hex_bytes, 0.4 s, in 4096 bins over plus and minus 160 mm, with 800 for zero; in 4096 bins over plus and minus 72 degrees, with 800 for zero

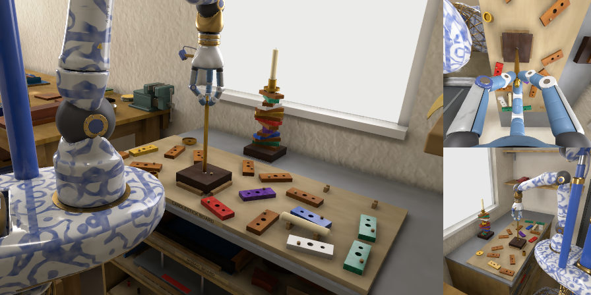R -28 227 962, 1 100 0, 91 -1 42, 6, tips 0 -11 146, 9 5 146, -9 7 146. Base. Camera 499, 2 36 93, 100 -5 0

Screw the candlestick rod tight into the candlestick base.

7FF8098028027FDA85F868008008007F980C7FB7F2804814800800800
